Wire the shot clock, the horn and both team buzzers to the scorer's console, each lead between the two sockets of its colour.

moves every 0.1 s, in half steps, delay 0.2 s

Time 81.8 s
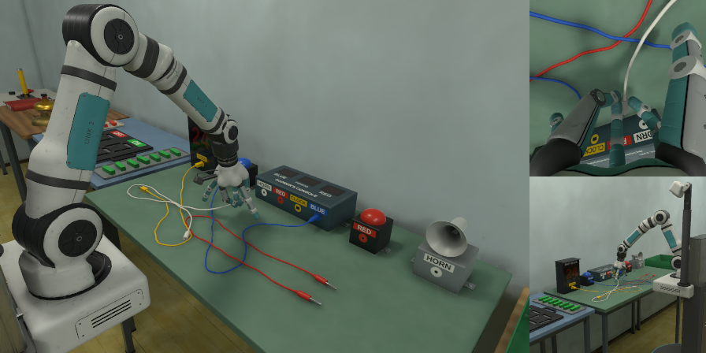C524 R482631497512598518547479586010t500494646i602467638m515520647r494506647l398467638e429507419

R527508523504468498500
R529514525502480498500
R527516525502490498500
R525516523
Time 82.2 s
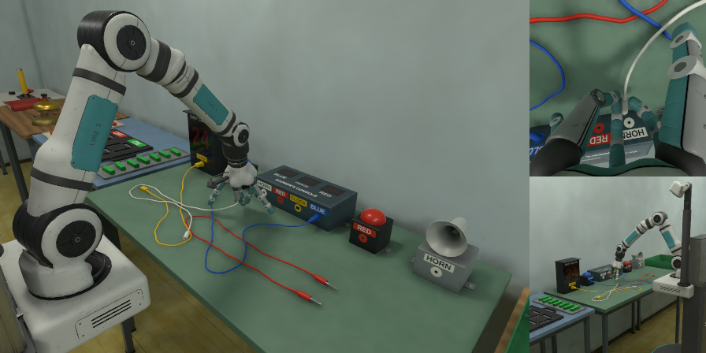C524 R487633501509597522526476593010t500494646i602467638m515520647r494506647l398467638e432509422

R520512518
R515506510500500500500
R509500505
R504498501
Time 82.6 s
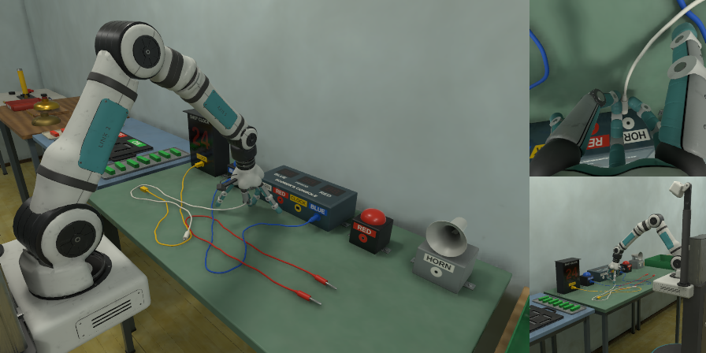C524 R492637507509597523523476594010t500494646i602467638m515520647r494506647l398467638e437513427

hold
hold
hold
hold
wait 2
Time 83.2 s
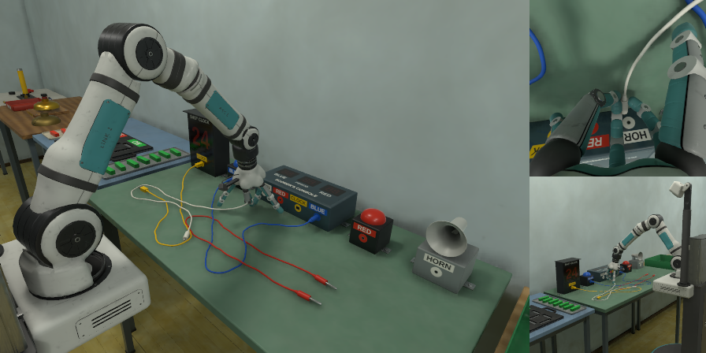C524 R492637507509597523523476594010t500494646i602467638m515520647r494506647l397467638e438514428

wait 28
Rt500501499
hold
hold
Rt500502499
hold
R502496500
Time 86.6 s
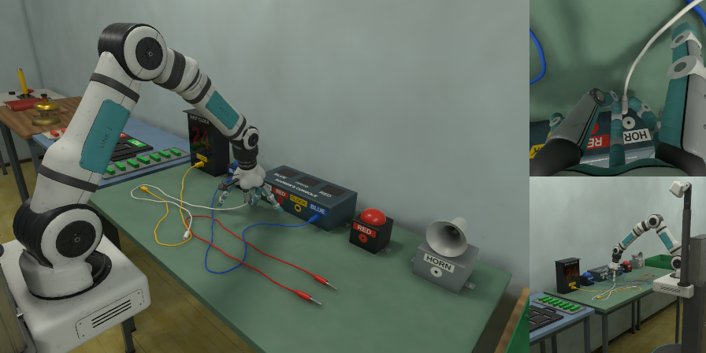C524 R492637507509597523523476594010t500494646i602467638m515520647r494505646l397467638e438514428

R505494505500496500500
R507494511500494500500
R510494517500492498500
R510492517500494498500
R510494515
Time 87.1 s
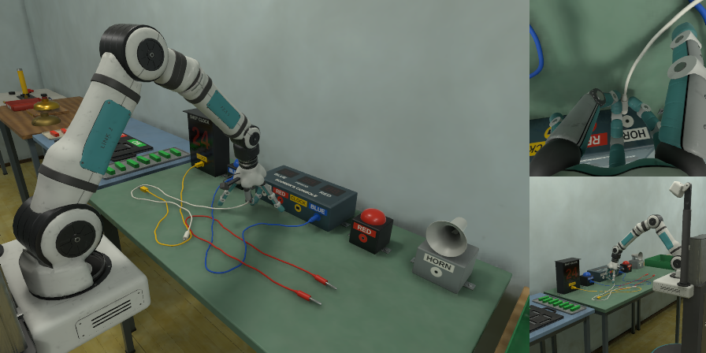C524 R494636509509597523520476595010t500494646i602467638m515520647r494505646l397467638e439516429

R511498511500498500500
R511500507
R509498505
R506498503
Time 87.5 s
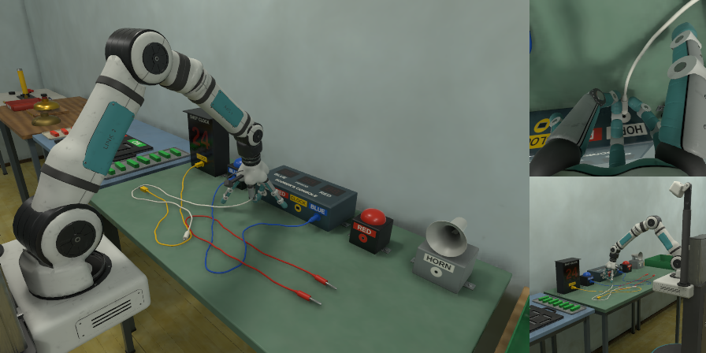C524 R496636513509597523518476596010t500494646i602467638m515520647r494505646l397467638e440517431

R506500503
R504498503r503499499
R504496501502500498500
R504492501503500496500
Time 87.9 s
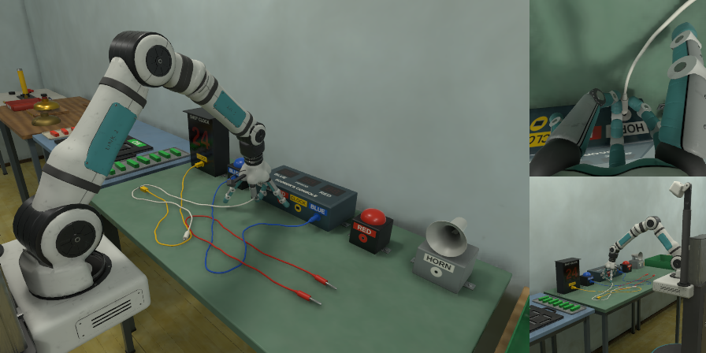C524 R497636514509597523518476596010t500494646i602467638m516519647r494505646l397467638e441518432

hold
R502490500504500498500t500502499
hold
R502494500
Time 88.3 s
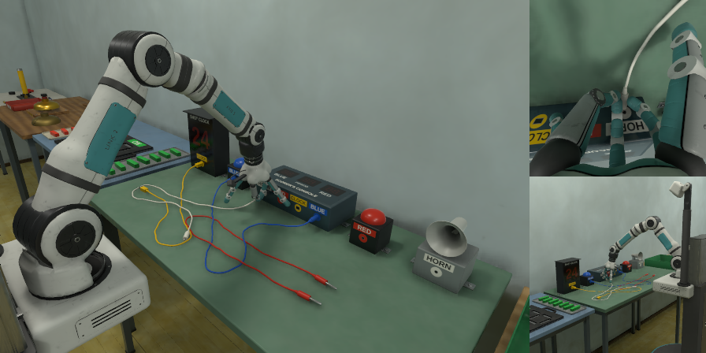C524 R498635514511596524517474595007t500494646i602467638m513517646r495505647l397467638e440517431

Rt500501499
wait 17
Rt500502499
hold
hold
hold
hold
hold
hold
hold
hold
hold
Rr502499499
hold
hold
R500496498500500500500
hold
hold
Rr502499498
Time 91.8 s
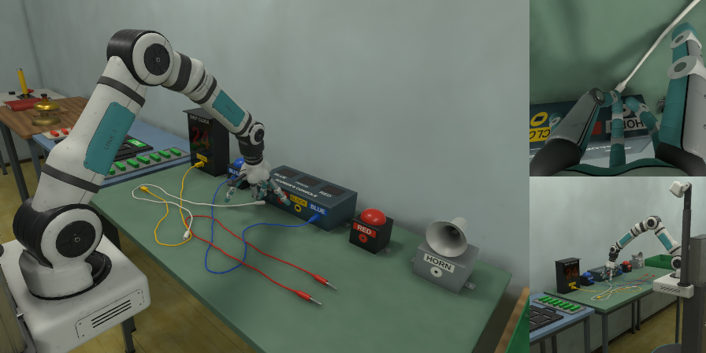C524 R498634514512596525517473595007t500494646i602467638m512517646r495506647l397467638e440517431

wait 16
Rr502498499
hold
hold
R493500493498510502500
R484500488497520504500
R476498489495532507500t500502499
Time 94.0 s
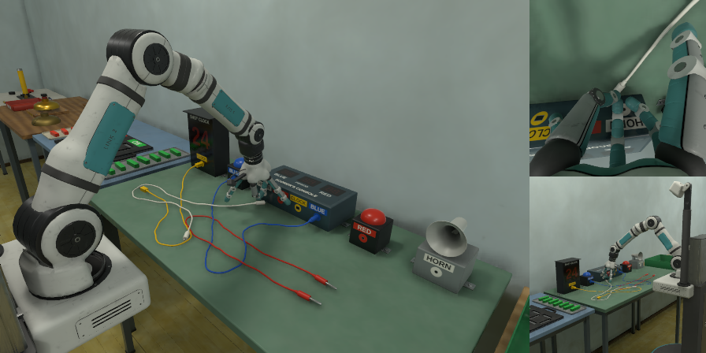C524 R498634514512596525518473595007t500494646i602467638m512517646r495506647l397466637e440517431

R475498491493542509500
R475500495491548511500t500500501i511496491m499499501r502498502l491497492
R480502499492550513500t500501501m498498501r503497502
R480502503492552513500m498497501
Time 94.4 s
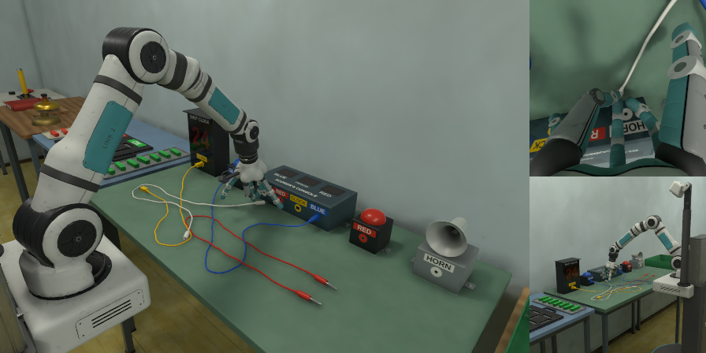C524 R493635512512598518543479588007t500494646i602467638m512517646r495506647l396466637e437517432

R482502502491552511500m497496500
R482502502491552511500t500503499m497495500r502496499
R482502502492552513500m497495500
R482502502493550511500m497495500l497499497
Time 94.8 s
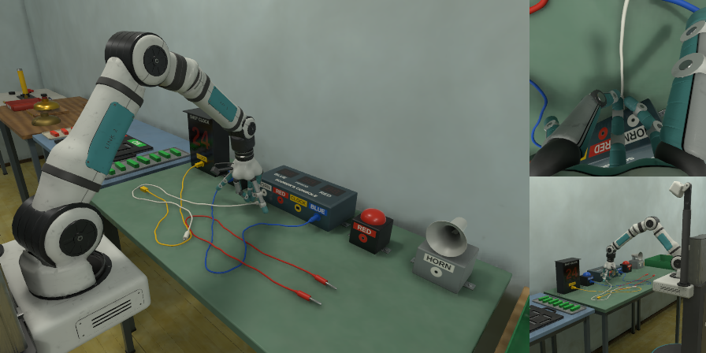C524 R489636513508599507575489566005t500493647i613464629m510514647r496506650l390464632e438519436

R484506502493544509500m496495499
R490510499495528507500m496495499
R498516498499512504500m495494501
R499516496500504502500m495493501
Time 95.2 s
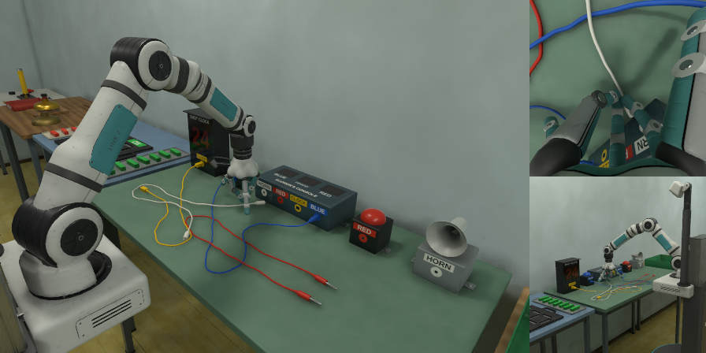C524 R485637514501600500593499537001t500493648i613463629m508510648r495505650l390464632e439522439

R499512494t500505497i499500500m495495498r505496497
R496508486t500509495i498501502m494495493r507493495l499500499
R495506474t500514493i494502505m492492490r510489493l502500501
R493502465t500516490i494502505m490490489r512486490l504501504
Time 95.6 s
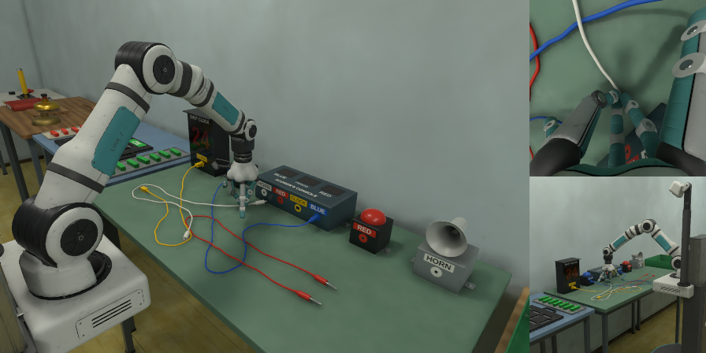C524 R485640513500600500594500534000t500493648i612464630m507506650r495504650l390464632e439523439

R491500461t500515491i494502505r511486491l505502504
R491502461i494502505l504502503
R491500461i494502505l504502503
R492492467i494502504l506502504
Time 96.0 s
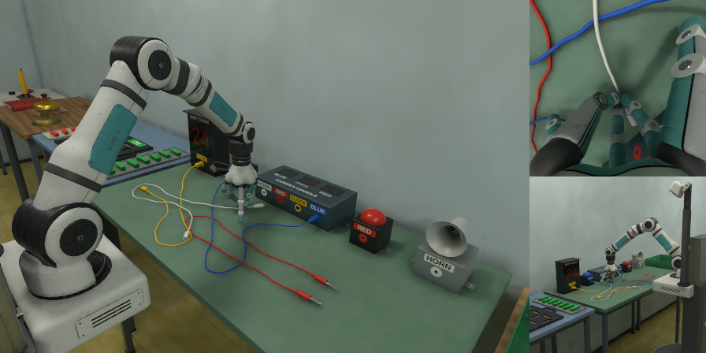C524 R483640507500600500594500534000t500496647i606466635m507506647r496505650l396466637e438519435

R495482474i494502504l506501504
R496462484i494502504l505501503
R495446491i493502504l503501502
R495446493m491491492l502501501
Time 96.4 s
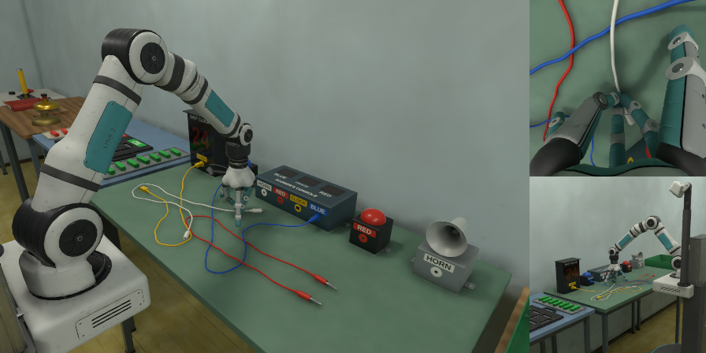C524 R482638501500600500594500534000t500496647i599468640m507506647r496505650l402468641e436515431

R495456493l502501501
R497474494i497501501
Ri497501501l502501501
Rt500507495i494502503m494495496r508491494l506502503
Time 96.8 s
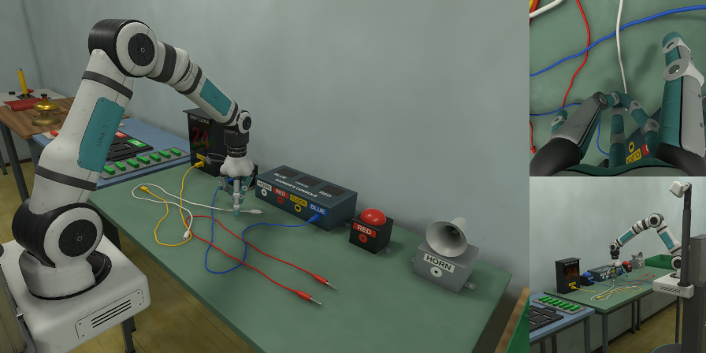C524 R481628500500600500594500534000t500496647i593470644m507506647r495505650l405469643e433512427

R500498498t500502498i497501501m496499498r505495497l503501501
Rt500502498i501500499m497499498r504496497l500500499
Rt500490503i506498497m503509503r497507503l495498497
Rt500465508i514495492m515525508r477535508l488496493
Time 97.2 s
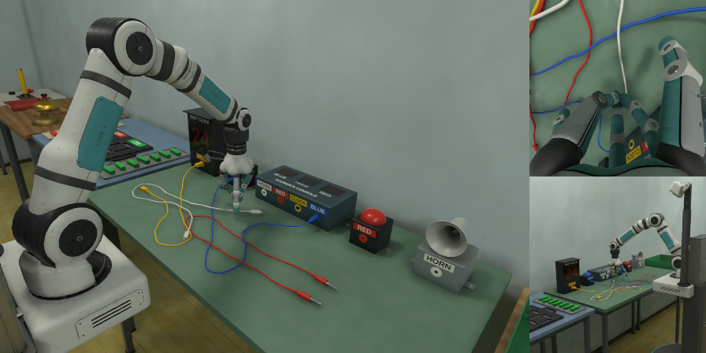C524 R481628500500600500594500534000t500494647i588471646m507506647r495505650l410471645e433512427

Rt500434505i514495492m536553505r461556503l487496492
Rt500434499i516495489m537552500r456562495l487496491
Rt500455494i514496490m532545492r467545489l488496490
Rt500476493m518525492r482525490
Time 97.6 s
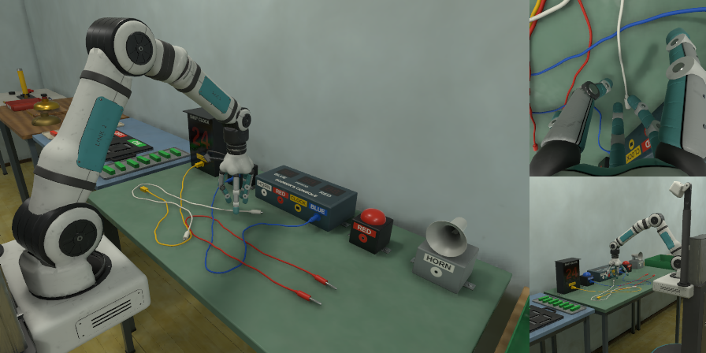C524 R481628500500600500594500534084t500447655i601467638m529539655r472539658l398467638e433512427

Rt500487495r492510494
Rr499500499
Rt500497499m501501499r497504496
Rt500511500m498498500r498502496
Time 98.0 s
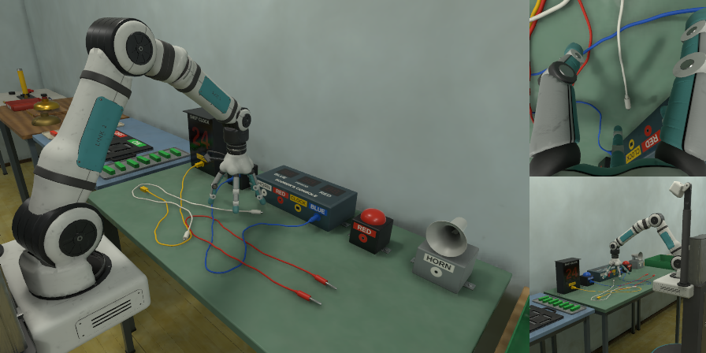C524 R481628500500600500594500534158t500411647i612464630m553572647r450569651l388464630e433512427

Rt500515500m496495500r500500496
R502498498500502500500m494493500r503496497
R502498500500504500500t500508499m494492499r505494498
R504500499500504500500t500505500m494492499r505493499
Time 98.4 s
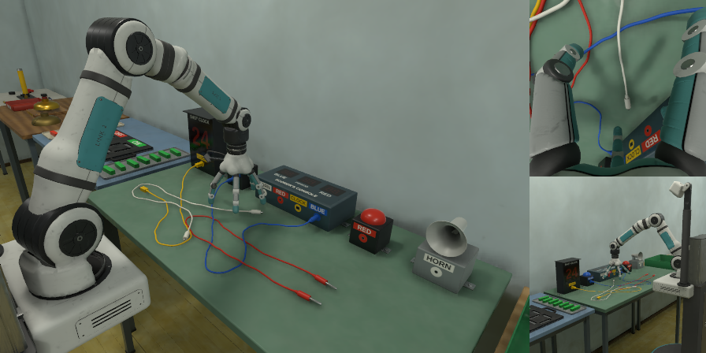C524 R481628500500600500594500534149t500422647i613464629m550569647r451568648l388464629e433512427

R504500499500504500500t500504500m494491500r506492500
R504500498500506500500t500504500m494491500r506492500
R504500498502506500500t500505500m494491500r507491500
R504500499502504500500t500506500m493491500r506491500
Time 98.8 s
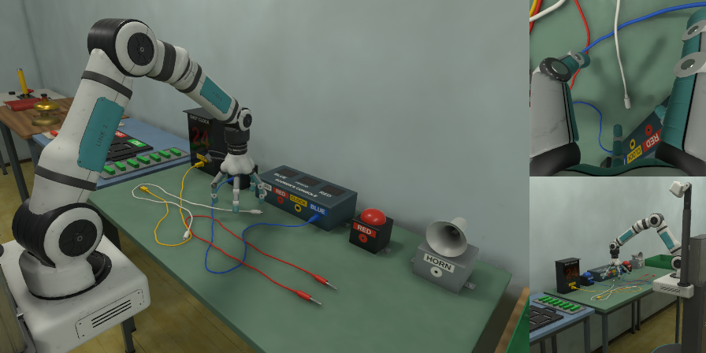C524 R482628500500600499595500531128t500429647i613464629m542559647r457559647l388464629e434513427

R502500500500504500500t500506500m493491500r507491500
R502500500500506500500t500507500m493490500r507491500
R504500499500506500500t500507500m493490500r507490500
R504498499500504500500t500508500m493490500r507490500
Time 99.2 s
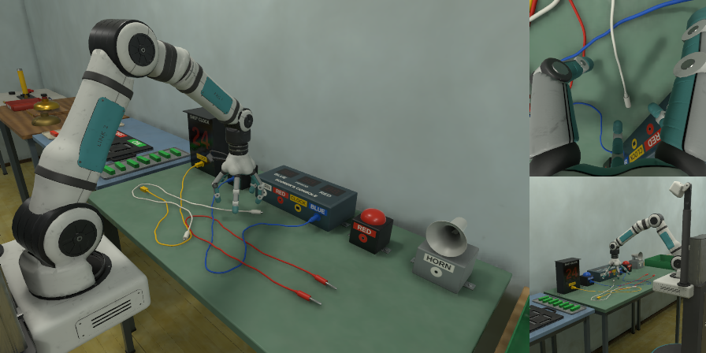C524 R482628500500600500596500527106t500436647i613464629m534548647r465548647l388464629e434513428

R504498498500504500500t500508500m493490497r507490498
R504500498500506500500t500508500m493490493r507490494
R504500499502506500500t500509500m493491490r507490490
R502500500502504500500t500510499m494492489r506491488
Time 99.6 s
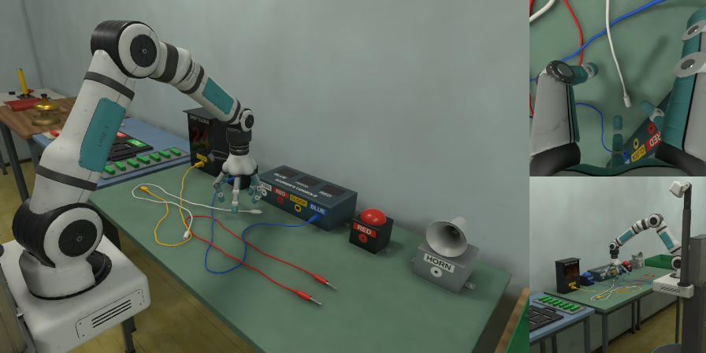C524 R483629501500600499597500523080t500445647i613464629m526536645r474537646l388464629e435513428

R502498500500504500500t500511495m497496494r502496494
R504500499500506500500t500511491m498496496r502497495
R504500499500506500500t500511489m498498498r502497498
R502500498500504500500t500509491
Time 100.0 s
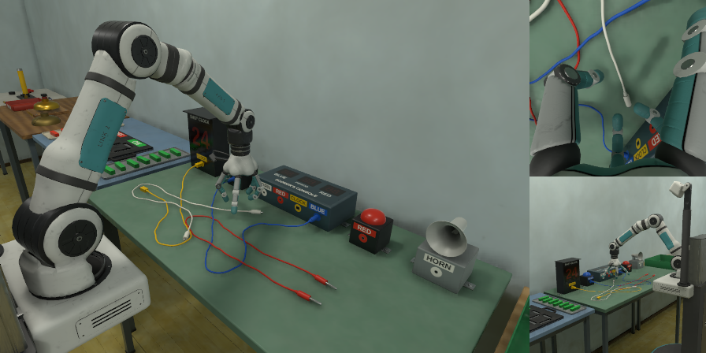C524 R484629501500600500598500520056t500458644i613464629m519527634r480527635l388464629e435514429

R502500498500504500500t500504495m499499499
R504500499500506500500t500502498
R504500499500506500500t500502499
R504500499502504500500t500500501m499499499r501499499
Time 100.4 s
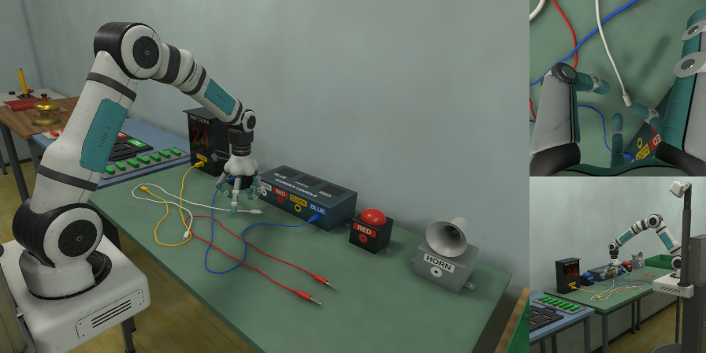C524 R484629501500600500599500516046t500468633i613464629m518525633r482524633l388464629e436514429

R504498499502504500500t500502500i497501502m498497498r502497498l501500502
R504498499500506500500t500501499i500499500m500500501r500501500l499500500
R502500500500506500500i499500500m499499500r501499500l501500501
R502500500500504500500t500504497i496501504m498497499r502497499l505502504
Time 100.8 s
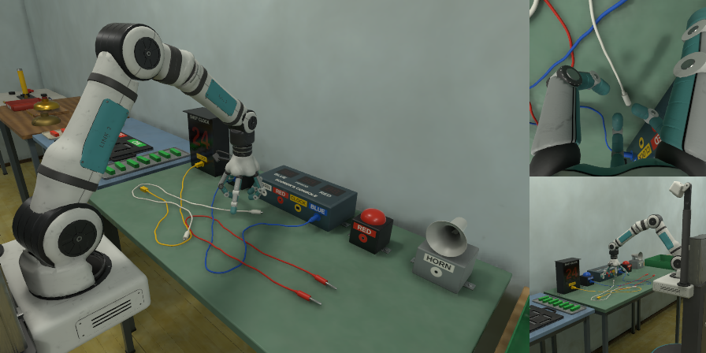C524 R485630502500600500599500513044t500469634i612464630m517524632r483523632l388464629e436514429

R504500498500504500500t500499500i501500499m501501500r499501500l501500500
R504500498500506500500t500499501r499502501l496499496
R504500499500506500500m502502501l496499496
R502502500i503499497
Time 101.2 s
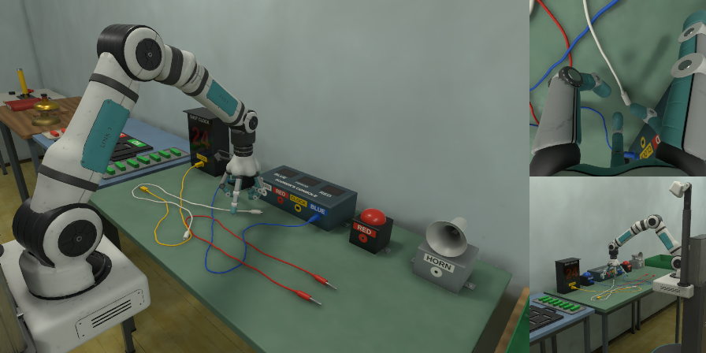C524 R486630502500600500600500508041t500471632i611464631m516523632r484522632l393465634e437515430

R502506498502502500500i503499497l496499496
R502506498502502500500i504499496l493498494
R500506498500502500500i503499497
R500504498l496498496
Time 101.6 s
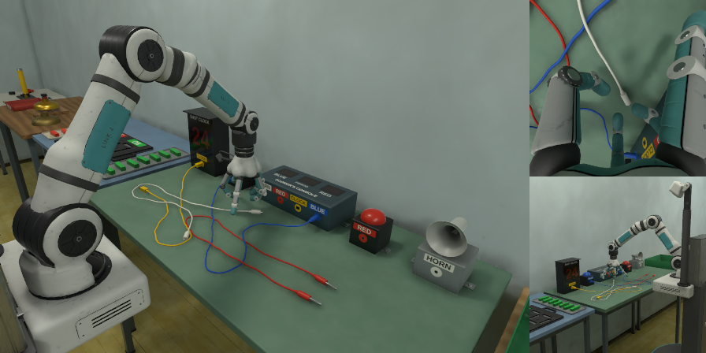C524 R486631502500600500600500506044t500470633i611464631m518524632r483524633l392465634e437516430

Rl498499497
hold
Rl497499497
hold
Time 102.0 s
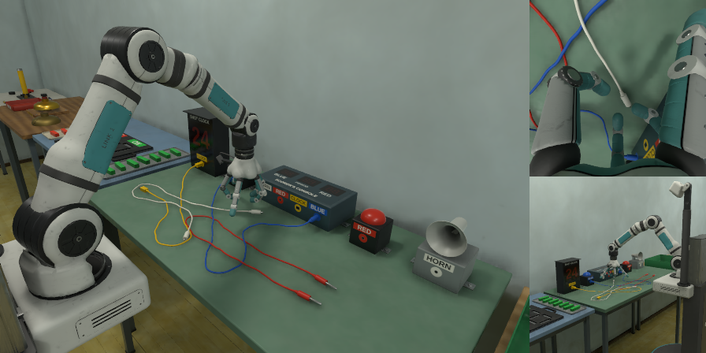C524 R487632502500600500600500505044t500470633i611464631m518524632r483524633l390464631e437516431

R500502498
R499508496500498500500l497499497
R501518496500496500500
R503530496500494500500
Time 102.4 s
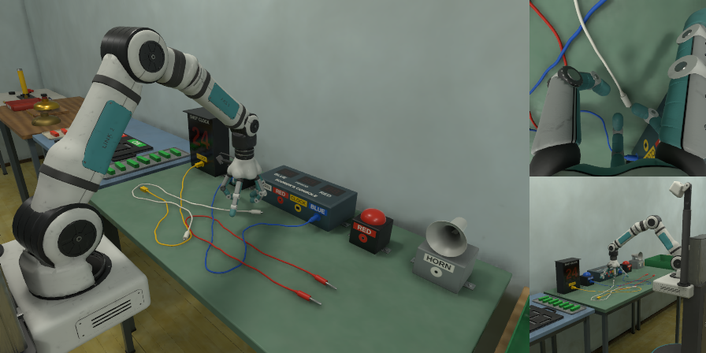C524 R486633502500600500600500506044t500470633i611464631m518524632r483524633l388464630e437516431

R503538494500492500500
R501538494502492500500
R501532494502494500500
R501522496
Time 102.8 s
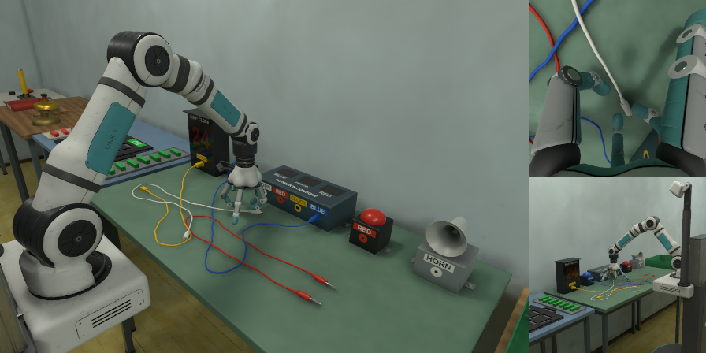C524 R487641502500600500599500511044t500470633i611464631m518524632r483524633l388464630e440519434

R500516498
R500510498
R500504498
Rt500499500i501500499m499499500r501499500l499500499
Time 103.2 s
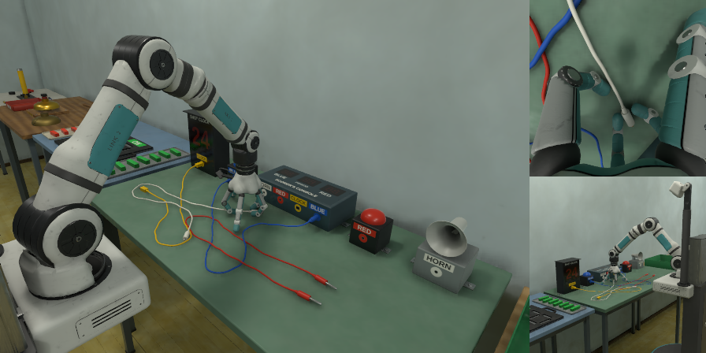C524 R487645502500600500599500512044t500470633i611464631m518524632r483524633l388464630e441520435

Rt500503500m497496500r503496500
hold
Ri502499498r503496500
Rt500504500m497496500r503496500
Rt500505500
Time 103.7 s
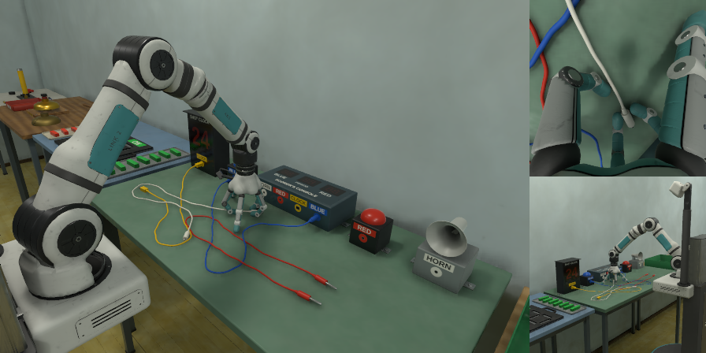C524 R487645502500600500599500512037t500472632i610464632m515521632r485521632l389464631e441520435

Rm497497501r502496501
Rt500504501m497497501r503496501
Rt500504500m497496500
Rt500504500m496496500r504496500
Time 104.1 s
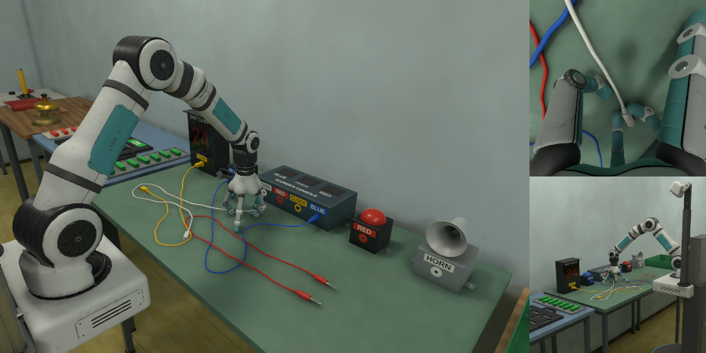C524 R487645502500600501599500512029t500477632i612464630m513518633r487517633l389464631e441520435

Rt500505500m496496500r504496500
Rt500504500m496496499
Rt500504500m499501499r505496499
Rt500505500r505496499
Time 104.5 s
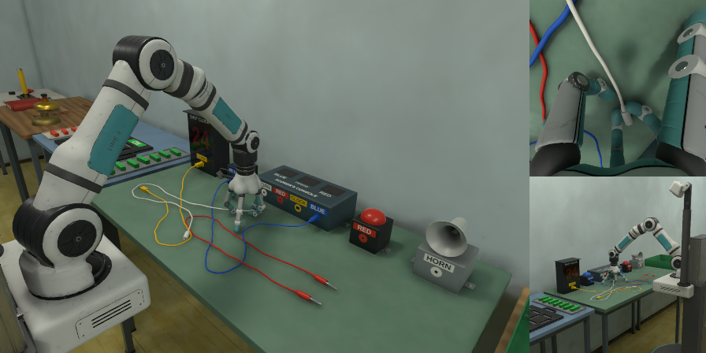C524 R487645502501600501599499512021t500482632i612464630m512514633r488514633l389464631e441520435

Rt500505500r505496499
Rt500505500r505497500
Rt500505500r505497500
Rt500505500r505497500
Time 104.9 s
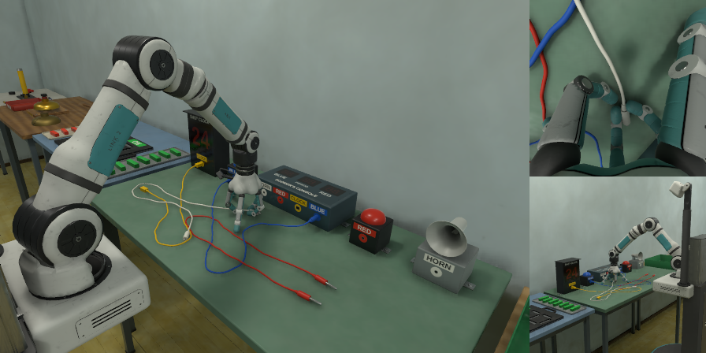C524 R487645502500600500599499512015t500488632i612464630m514515633r490510633l389464631e441520435

Rt500505500r505497500
Rt500504500r505497501
Rr506496502
Rt500501498m497499498r503500498
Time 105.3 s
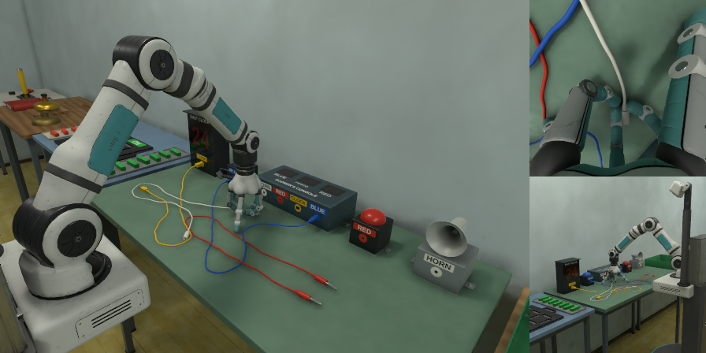C524 R487645502500600500599500512008t500494633i612464630m514515633r493506633l389464631e441520435

Rt500504496i498501501m495497497r504499496l501500500
Rt500507494i495502504m494495496r505497494l504501503
Rt500506495i493502506l506502505
Ri494502505l506502505
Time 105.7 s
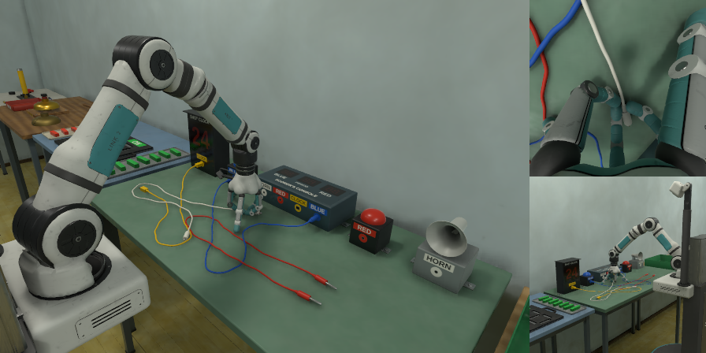C524 R487645502500600500599500512006t500495632i610464632m512515632r494505632l391465633e441520435

Ri494502505m496496497l506502505
R499498496i494502505l506502505
R500494498
R500484498l506501504
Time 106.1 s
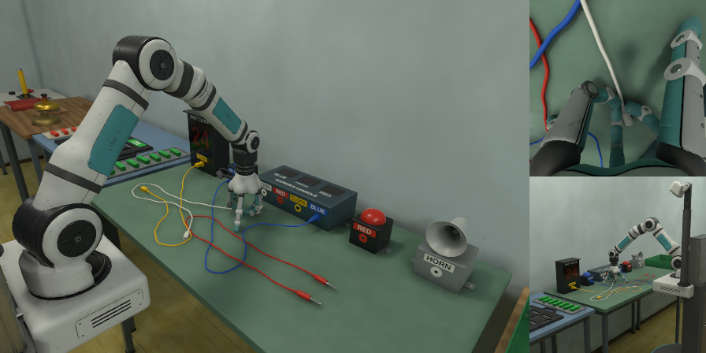C524 R487645502500600500599500512005t500495632i606466635m512514632r494506632l394466635e441520435

R502470498i495501503
R499460496
R499458496t500504497i498501502m497498498r504497497l503501502
R500462498t500502498i496501502m498499499r503499498l503501502
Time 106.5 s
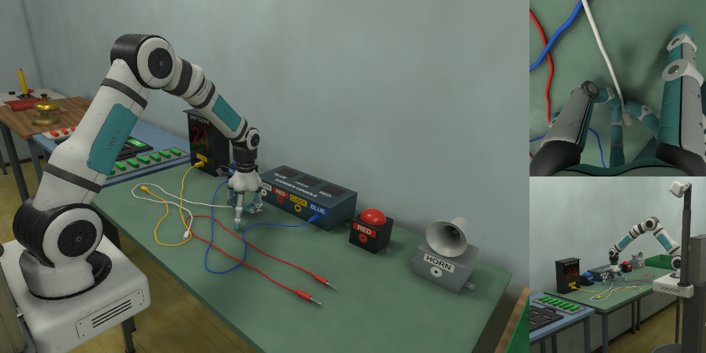C524 R487641502500600500599500512005t500495632i600468640m512514632r494506632l400467640e439518433

R500468498i497501502l502501501
R500478498i499500500l500500499
R500488498i499500500l499500499
R502494498l501501500
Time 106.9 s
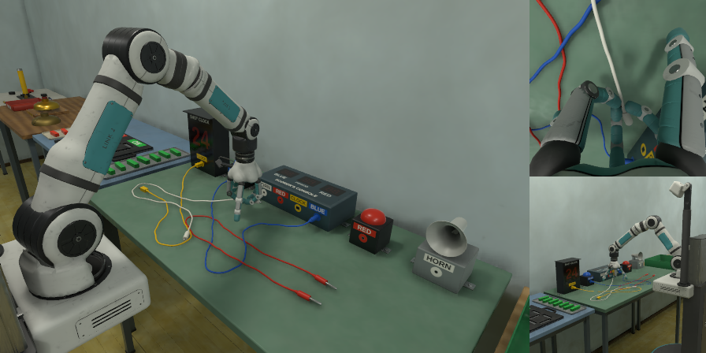C524 R487633502500600500599500512006t500495632i596469642m512514632r493506632l403468642e437516431

Rl502501501
hold
hold
R500500498500496500500
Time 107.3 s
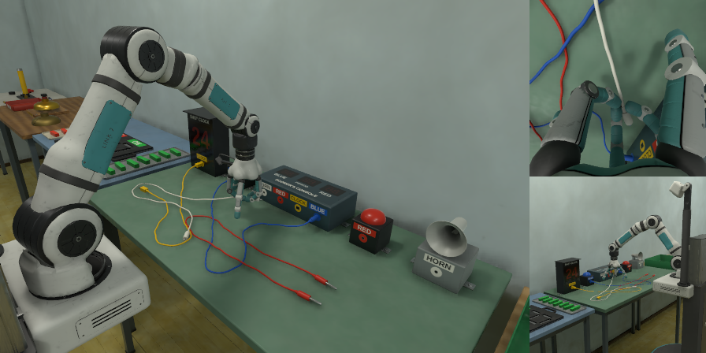C524 R487633502500600500599500512006t500495632i595469642m512514632r493506632l404469642e437516430

R500500500502490498500
R498502500504480498500
R498504500505470495500
R500506502507464495500
R500506502507460495500
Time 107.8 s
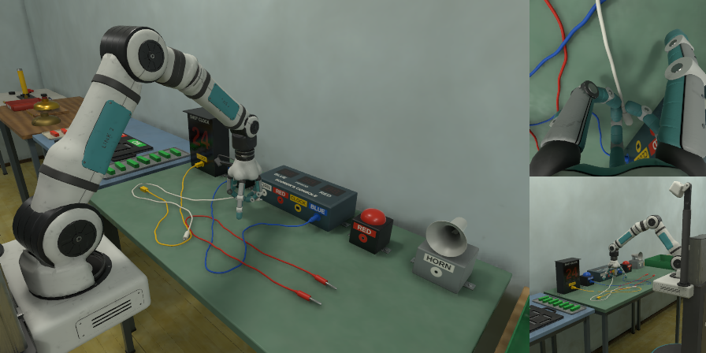C524 R487633502501600502597498523006t500495632i595469642m512514632r493506632l405469642e437515430

R500506502507458495500r504498498
R498506502507458493500t500503497i498501501m497498498l502501501
R498506502507460493500t500504497i496502502m497497498r504497497l504501502
R501506504509460495500i495502502m496497497r505497496l505501502
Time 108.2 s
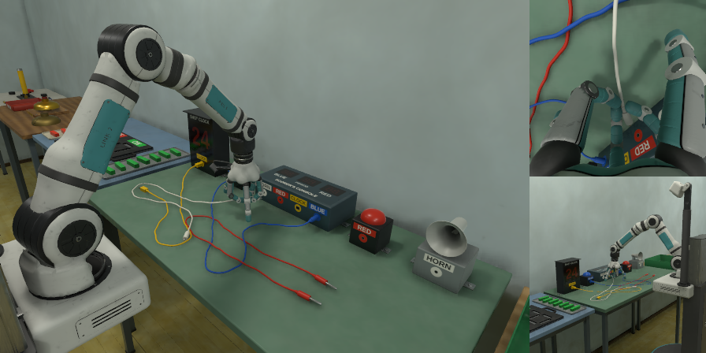C524 R487635503504600508586493550006t500495632i595469642m512514632r493506632l405469642e436515429

R500508502507460495500t500505496i496501502m496496497r505496496l504501502
R500508502507460495500t500505496
R501506504507460495500r505496496l502501501
R500506502507462495500i499501501r505497496
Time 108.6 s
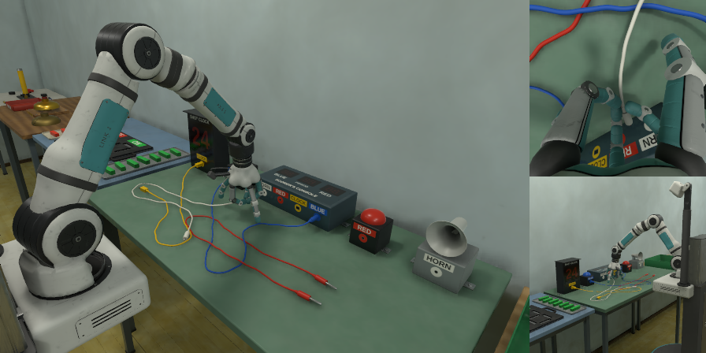C524 R487637505505599515567486573005t500496631i591470644m512514632r493506632l409470644e437514428

R502506504505470495500r505496496
R505504505506478497500t500503497i499501501m497498498r504498497l501500501
R507502507504488498500t500501499i501500500m498499499r503499498l499500500
R507500505i503499498l497499499
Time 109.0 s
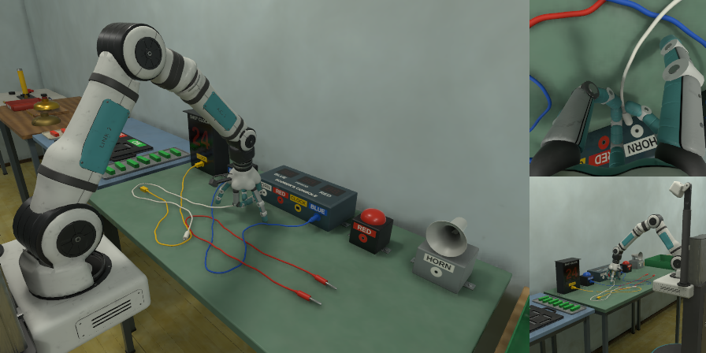C524 R487639506504598520546480586005t500496631i590471645m512514632r493506632l411471645e438515428

R504500503500498500500i504498498l496499498
Rt500502499r504498498l496499498
R502498498t500503498i501499499m497498498l499500499
Rt500504497i498501501m497497498r505497497l501500501
